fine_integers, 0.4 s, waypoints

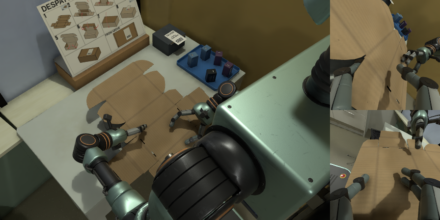R 391 -41 16, 12 84 -53, 89 15 43, 70, tips 0 -44 146, 12 44 146, -12 44 146. L 488 93 45, 15 -87 -47, -65 -45 62, 50, tips 0 34 145, 12 -33 147, -12 -33 146. Base. Camera -22 375 926, 47 -38 -80, -60 -80 3
39056,-4137,1569,-13435,-20288,-12126,7046,0,-4397,14571,1152,4363,14642,-1151,4354,14647,48779,9279,4538,20144,-6496,5822,5038,0,3420,14505,1152,-3349,14673,-1151,-3308,14628,0,0,0

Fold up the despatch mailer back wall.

39707,-3987,1770,-14534,-18546,-8958,7260,0,-4549,14543,1151,4418,14641,-1151,4419,14657,48769,9202,4583,19883,-7377,6294,5040,0,3451,14509,1151,-3304,14729,-1151,-3350,14608,11,0,-3
